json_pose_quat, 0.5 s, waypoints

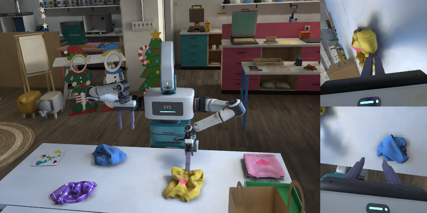R 350 -222 980, 0 0 -100, 0 -100 0, 64. L 515 158 799, 81 0 -59, -59 0 -81, 7. Base. Camera 1930 280 1725, -92 -17 -35, -17 99 -4
{"right": {"position": [0.350, -0.222, 0.980], "rotation": [0.002, -1.000, 0.002, -0.001], "gripper": 0.064}, "left": {"position": [0.515, 0.158, 0.799], "rotation": [0.322, -0.629, 0.631, -0.321], "gripper": 0.007}, "base": [0.000, 0.000, 0.000]}

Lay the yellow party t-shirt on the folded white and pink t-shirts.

{"right": {"position": [0.350, -0.223, 0.980], "rotation": [0.003, -1.000, 0.002, -0.002]}, "left": {"position": [0.507, 0.159, 0.791], "rotation": [0.326, -0.627, 0.629, -0.325]}}
